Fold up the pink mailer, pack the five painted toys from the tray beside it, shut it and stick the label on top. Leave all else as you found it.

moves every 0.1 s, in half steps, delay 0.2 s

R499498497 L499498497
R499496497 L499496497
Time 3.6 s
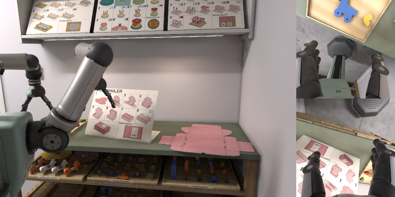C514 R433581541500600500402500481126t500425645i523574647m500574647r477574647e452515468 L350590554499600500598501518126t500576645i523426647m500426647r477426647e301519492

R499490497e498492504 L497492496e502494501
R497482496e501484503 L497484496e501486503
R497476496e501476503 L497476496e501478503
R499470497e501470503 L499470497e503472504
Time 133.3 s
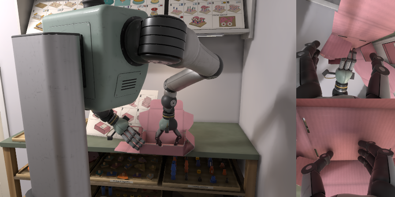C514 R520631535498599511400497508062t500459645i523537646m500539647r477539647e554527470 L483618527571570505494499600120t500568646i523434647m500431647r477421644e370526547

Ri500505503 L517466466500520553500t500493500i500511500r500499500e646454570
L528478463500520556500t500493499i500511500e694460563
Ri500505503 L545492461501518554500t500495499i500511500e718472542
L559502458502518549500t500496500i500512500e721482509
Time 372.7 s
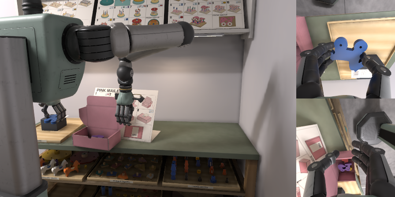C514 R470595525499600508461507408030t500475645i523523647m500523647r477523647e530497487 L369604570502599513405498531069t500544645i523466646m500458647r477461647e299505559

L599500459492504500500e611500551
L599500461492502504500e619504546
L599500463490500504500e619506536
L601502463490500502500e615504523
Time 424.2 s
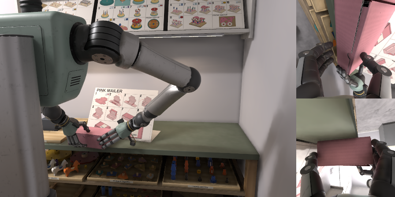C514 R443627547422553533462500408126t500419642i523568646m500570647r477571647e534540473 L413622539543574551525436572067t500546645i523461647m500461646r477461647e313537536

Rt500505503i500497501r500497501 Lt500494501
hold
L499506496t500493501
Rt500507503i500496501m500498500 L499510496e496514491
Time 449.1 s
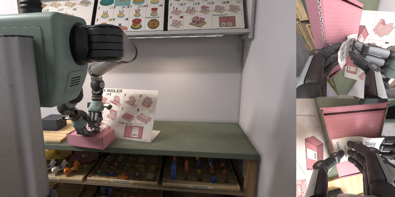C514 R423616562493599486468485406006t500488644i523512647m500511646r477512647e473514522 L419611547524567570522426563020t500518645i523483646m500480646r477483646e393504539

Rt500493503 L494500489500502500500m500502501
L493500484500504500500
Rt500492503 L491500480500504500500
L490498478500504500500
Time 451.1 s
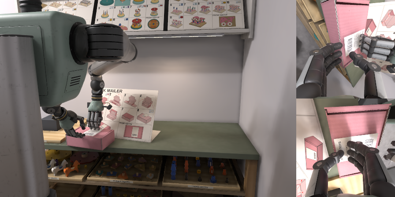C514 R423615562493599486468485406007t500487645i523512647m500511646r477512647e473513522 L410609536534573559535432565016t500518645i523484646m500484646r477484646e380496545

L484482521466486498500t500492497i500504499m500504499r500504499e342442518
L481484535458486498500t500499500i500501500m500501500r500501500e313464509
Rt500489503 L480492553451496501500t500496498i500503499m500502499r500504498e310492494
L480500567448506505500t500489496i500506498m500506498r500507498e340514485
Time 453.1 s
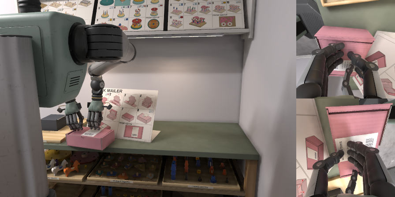C514 R423615564493599486468485406006t500487644i523512647m500511646r477512647e471514522 L401614562524597496532496595007t500513645i523485646m500488646r477488646e325501548

Li500503502
Rt500492503 Li500506501
Li500508500
R506506499 Li500510500
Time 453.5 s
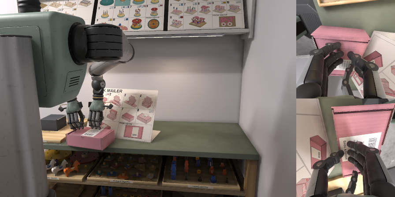C514 R424615565493599486468485406007t500487645i523512647m500511646r477512647e470514522 L401613564523597495532497595007t500513645i523480648m500488646r477488646e326501548

R506506489509502496500 L502516500i500511500
R505506474520504493500 L500514498i500512499
R499506459515502495500 L500514498i500513498
R495508450 Li500513498
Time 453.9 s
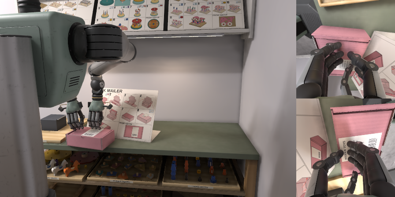C514 R424615563496600494467493406010t500484646i523512647m500511646r477512647e476513522 L401613563523597495532497595007t500513645i523483649m500488646r477488646e326501548

R491510448t500502500 Li500513497
R488512445t500508499
R484512442t500511498 Li500504500
R480514441496498501500t500515497 Li500501501
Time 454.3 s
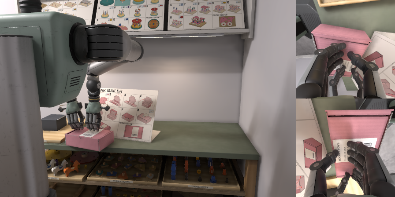C514 R422615555498600498466498406021t500473648i523512647m500511646r477512647e481513521 L401614564523597496532496595007t500513645i523494645m500488646r477488646e325501548

R480514443498498502500t500516496 L504506499i500498502
R481514446t500517495 Li500495502
R488512463t500516495 Li500493503
R495510481t500513496 Li500492503
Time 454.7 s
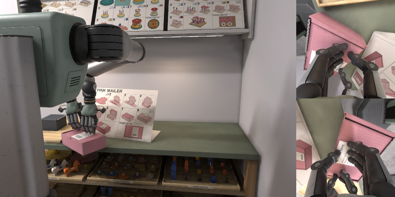C514 R418616544498600499466499406010t500484646i523512647m500511646r477512647e482514520 L401614564524597496532495594007t500513645i523495645m500488646r477488646e325501548

Rt500511497 Li500492503
Rt500510497i500499500 Li500491504
R498508489 Li500491504
R500508498498494502500 Li500491504
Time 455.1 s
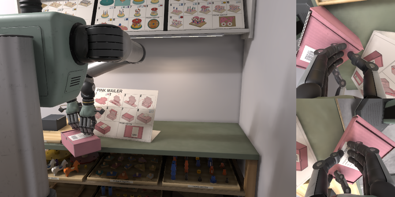C514 R418616544498600499466498406007t500487645i523512647m500512647r477512647e482514520 L402614564524597496533495594007t500513645i523493645m500488646r477488646e325501547

R505508507498488502500 Li500490504
R510508514498482502500 Li500489505
R516506521500480500500t500497501 Li500488505
R518506522500478500500t500493502 Li500487505
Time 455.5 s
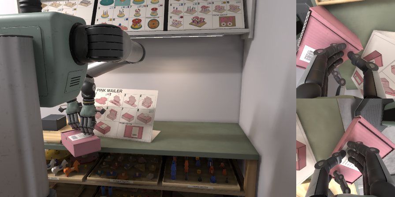C514 R419616546498600497473496404000t500494643i523514647m500512647r477512647e482514521 L402614564525597497533495594007t500513645i523493645m500488646r477488646e325501547

R518506522500478502500i500498500e498488502 Li500486505
R516506521502478502500t500495501 Li500485505
R516504521502478500500t500497501 Li500485506
R514504523502478498500 Li500484506
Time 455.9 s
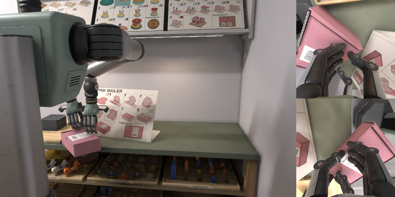C514 R422616551497600496491496400007t500488644i523512647m500512646r477513647e481511521 L402614564525597497533495594007t500513645i523491645m500488646r477488646e325501547

R514504523502478498500
R512504523500478500500 Li500483506
R508504522500478500500 Li500483506
R506504513502486498500 Li500482506
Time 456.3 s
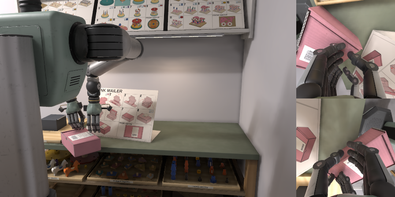C514 R424616556498600496508496400007t500487645i523512647m500512647r477512646e480510521 L402614564525597497533495594007t500513645i523491646m500488646r477488646e325501548

hold
Rr500497500 Li500481505
hold
R506498501 Li500480506
R505468497
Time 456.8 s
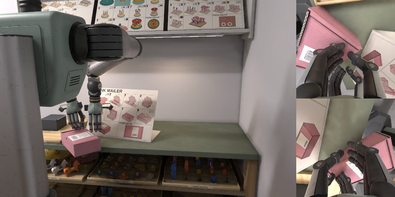C514 R424616557498600496512496401007t500487645i523512647m500512647r477514647e479509522 L402614564525597497533494594007t500513645i523490646m500488646r477488646e325501548

R501438492500502500500r500499500 Li500480506
R501446482503510507500 Li500480506
R501472470508520514500r500501500
R503490464509526518500 Li500480506
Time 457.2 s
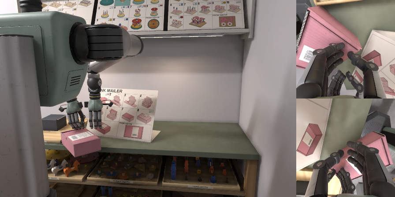C514 R424608557498600497510497401007t500487645i523512647m500512647r477511647e483504521 L402614565525597497533495594007t500513645i523489646m500488646r477488646e325501548

R501500462509528518500 Li500479506
R499502459511528520500
R499502459511528520500
R499504459509528520500
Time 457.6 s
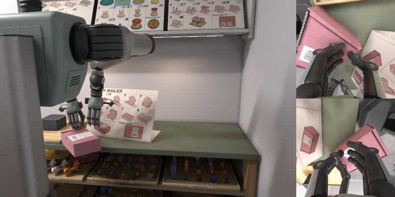C514 R424606549485599505491504401007t500487645i523512647m500512647r477512647e499508515 L402614565525597497533494594007t500513645i523489646m500488646r477488646e325501547

R499504459509526518500 Li500478506
R499504459511526518500
R499504459511528520500
R500504457511528520500e548530460
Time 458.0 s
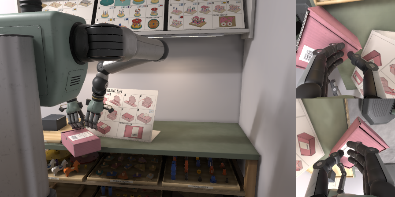C514 R424607540472594519467509406007t500487645i523512647m500512647r477512647e512514508 L402614565525597497533494594007t500513645i523489646m500488646r477488646e325501547

R499504459511528520500
R497504459509526520500 Li500477505
R497504459509526520500
R497504459511528520500
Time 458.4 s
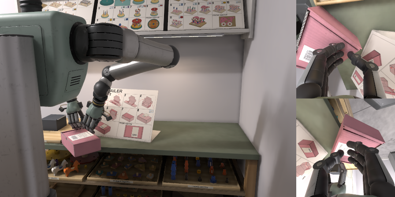C514 R424608532465588531448509415007t500487645i523512647m500512647r477512647e521522499 L402614565525597497533494594007t500513645i523489646m500488646r477488646e325501547

R497504459511528518500
R495504458511528518500 Li500478506
R495504458511526520500
R495504460511524520500 Li500479506
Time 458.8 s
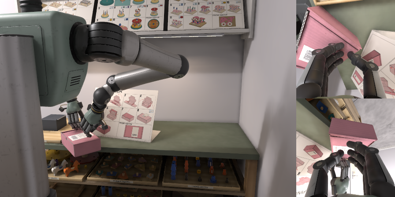C514 R423608524461580545431506428007t500487645i523512647m500512647r477512647e528532487 L402614565524597497533494594007t500513645i523487646m500488646r477488646e325501548

R496502467511522518500e515570415
R500502476508518512500e507562430
R504502489 Li500480506
hold
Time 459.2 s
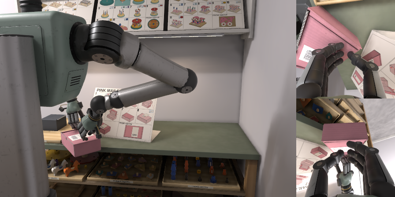C514 R423609516461572557417500444007t500487645i523512647m500512647r477512647e532546471 L402614565524597497533494594007t500513645i523487647m500488646r477488646e325501547

R496498501502500500500
R496500499
Li500481505
hold
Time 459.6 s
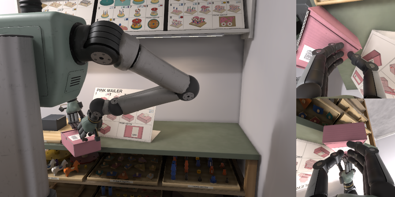C514 R423609516461571559417500444007t500487645i523512647m500512647r477512647e532547469 L402613565524597497533495594007t500513645i523487647m500488646r477488646e325501548

hold
Li500482505
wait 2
R498500498t500495502i500505502m500505502r500505502
Rt500472505i500528505m500528505r500527505 Li500483505
Rt500444500i500560499m500561499r500560499
Rt500427486i500576485m500576484r500576484
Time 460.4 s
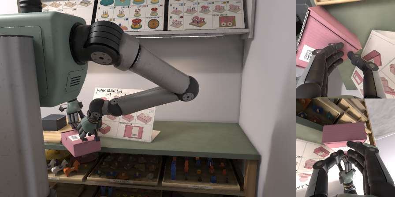C514 R423609516461571559417500444012t500484646i523514648m500515648r477515648e532547469 L402613565524597497533495594007t500513645i523487647m500488646r477488646e325501548

Rt500438480m500557483r500557483
Rt500457478i500533484m500533484r500533484
Rt500476484i500518488m500517488r500518488 Li500484504
Rt500487490i500510492r500510492
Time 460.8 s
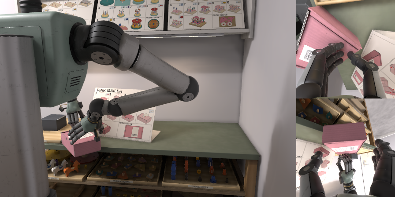C514 R423609516461571559417500444126t500415638i523589638m500590638r477590638e532547469 L402613564524597497533495594007t500513645i523487647m500488646r477488646e325501548

Rt500494495
R495516505t500510508i500488507m500487507r500489507 Li500484505
R487542516t500509507i500490506m500490506r500491505
R481558525t500507506r500491505
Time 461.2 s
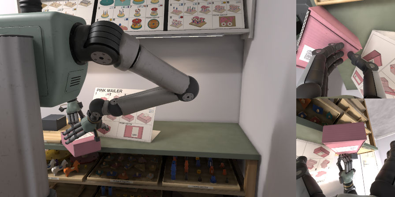C514 R423610516461571559417500444126t500399627i523601629m500601630r477602629e532548470 L402614564524597497533495594007t500513645i523487646m500488646r477488646e325501548

R481556527r500497501
R481546525
R481538525e473514524
R484528519e478508520
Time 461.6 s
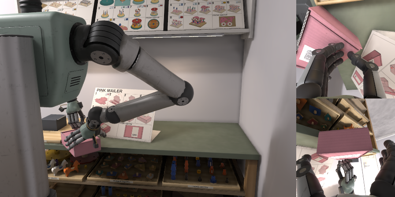C514 R419621522461571559417500444126t500407633i523591636m500591635r477591636e525554473 L402614564524597497533495594007t500513645i523487646m500488646r477488646e325501548

R492512509 Li500485505
hold
Rt500503502
hold
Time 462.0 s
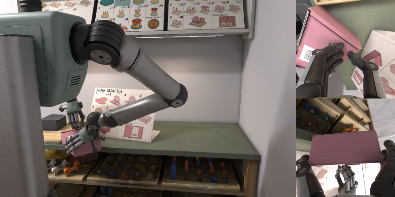C514 R417626525461571559417501444126t500405632i523591636m500591635r477591636e523555476 L402614564524597497533495594007t500513645i523488646m500488646r477488646e325501548

Rt500502501i500496503m500495503r500496503
Rt500501501i500492506m500492506r500493506
Rt500501500i500489507m500489507r500490507
Rt500501500i500488507r500488507
Rt500501500i500488506m500501498r500488506
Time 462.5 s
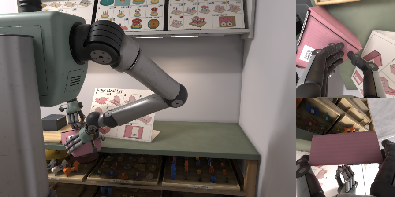C514 R416626525461571559417501444126t500405631i523585640m500586639r477585640e523555476 L402614564524597497533495594007t500513645i523488646m500488646r477488646e325501548

Rt500503502i500499500m500498501r500497501
Rt500504504
Ri500504498m500496502r500502499
Rt500504503i500501500m500497502
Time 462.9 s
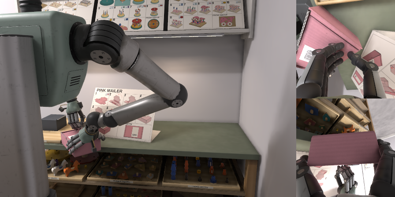C514 R416626525461571559417501444126t500405631i523579643m500585640r477578644e523555476 L402614564524597497533495594007t500513645i523488646m500488646r477488646e325501548

hold
Li500485506
Rt500503502m500496502
Rt500502502
Li500485505
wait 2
R501504492508500510500
R504506487519500516500
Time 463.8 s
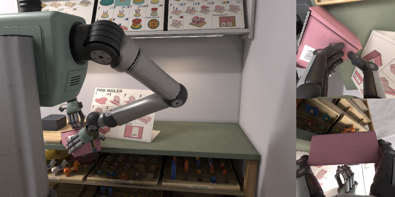C514 R416626525461571559417501444126t500404631i523580643m500584640r477578644e523555476 L402613564524597497533495594007t500513645i523488647m500488646r477488646e325501548

R509508481525500517500t500504503m500498501
R509506483525500517500
R506500491516500511500t500504503i500498501m500497502r500498501 Li500485504
Rt500504503i500497501m500497502r500497501
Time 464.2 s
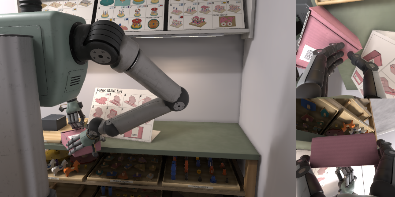C514 R418626523454556569417500444126t500407633i523580643m500582641r477578644e523560468 L402613564524597497533495594007t500513645i523488647m500488646r477488646e325501548

Rt500500501i500500501m500502499r500501500
Rt500503502i500497502m500500501r500498502
Rt500506504i500497502m500496503r500498502
Rt500510506i500494502m500491505r500495502
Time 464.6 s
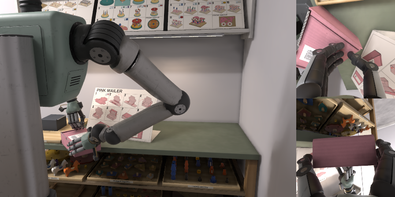C514 R418626523453554570417500444126t500409635i523579644m500581642r477578644e523560467 L402614564524597497533495594007t500513645i523488647m500488646r477488646e325501548

Rt500511507i500494501m500494503r500498500
Rt500503502i500498501m500498501r500495502
Rt500507503i500497502m500495502r500492503 L500500500500500500500
Rt500506503
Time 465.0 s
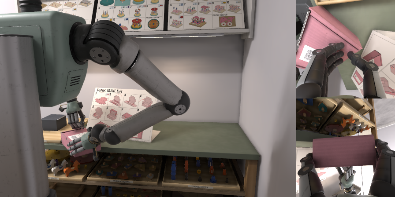C514 R418626522453553570417500444126t500415639i523572646m500577645r477575645e523560467 L402614564524597497533495594007t500513645i523488647m500488646r477488646e325501548

Rt500509504i500494502m500492503r500491502 L499502496
Rr500492502 Li500491502
Li500492502
Rt500508504 L499506494i500493501
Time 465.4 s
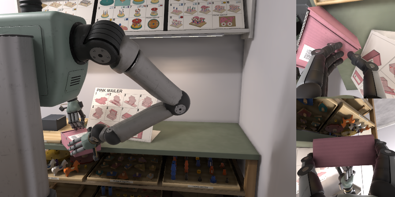C514 R418626522453553570417500444126t500416639i523571647m500575645r477572646e523560467 L402613565524597497533495594007t500513645i523483649m500488646r477488646e325500548

R502500498 L498514487i500495501
Rt500510505i500495501m500494502r500493502 L497518485498498498500i500495501
Ri500495502m500493503 Li500495503
Rt500519509i500487501m500486503r500485502
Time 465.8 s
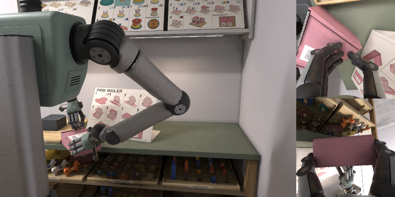C514 R418626522453553570417500445126t500416639i523570647m500574646r477571647e524560466 L402614564524597497533495594007t500513645i523487646m500488646r477488646e325501547

Rt500520509 L499512496
Rt500519509m500489502
Rt500515507i500492501m500495501r500490501 Li500491505
Rt500512507i500493502m500497501r500491502
